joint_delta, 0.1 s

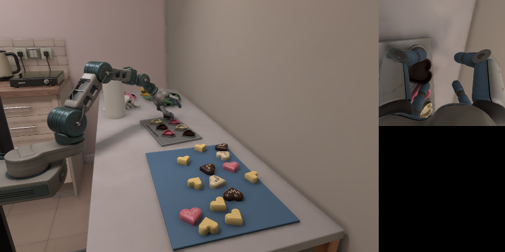R joints -22 -24 41 72 29 26 60, 747 399 80, 70 10 -71, 60 -62 50, 85, tips 0 -55 158, 48 0 157, 0 48 157, -55 0 158. Torso joints 578. Base. Camera 394 -1010 517, 29 89 -35, 95 -30 1

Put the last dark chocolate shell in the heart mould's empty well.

R485510532467505500501497t500504500i501500500m500501500r505500500 B500500500
